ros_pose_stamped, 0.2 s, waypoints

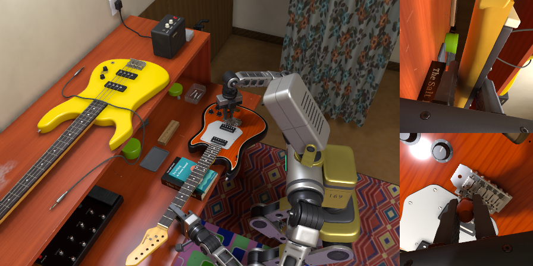R 357 -381 95, 2 6 -100, -88 -47 -5, 17. L 518 145 85, 78 -63 -1, -3 -5 100, 22. Base. Camera 263 916 1368, 12 -67 -73, -99 -15 -3
right_pose: {position: {x: 0.3572, y: -0.3806, z: 0.0951}, orientation: {x: -0.859, y: 0.511, z: 0.005, w: 0.030}}
right_gripper: {position: 0.0175}
left_pose: {position: {x: 0.5180, y: 0.1448, z: 0.0853}, orientation: {x: 0.650, y: 0.288, z: 0.322, w: 0.625}}
left_gripper: {position: 0.0221}
base: {forward: 0.0000, left: 0.0000, turn_left: 0.000}

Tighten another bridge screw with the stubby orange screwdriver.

right_pose: {position: {x: 0.3559, y: -0.3808, z: 0.0921}, orientation: {x: -0.697, y: 0.717, z: 0.015, w: 0.024}}
right_gripper: {position: 0.0099}
left_pose: {position: {x: 0.5181, y: 0.1450, z: 0.0813}, orientation: {x: 0.650, y: 0.290, z: 0.320, w: 0.625}}
left_gripper: {position: 0.0000}
base: {forward: -0.0002, left: 0.0000, turn_left: 0.000}
